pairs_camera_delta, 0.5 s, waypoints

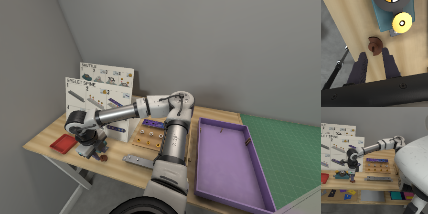R -282 221 562, 1 75 66, 34 -62 71, 28. Base. Camera 585, 0 -76 -65

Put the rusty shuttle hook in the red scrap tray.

position x=-2 y=+21 z=+16 grip=-4 | base forward=+0 left=+0 turn_left=+0.0
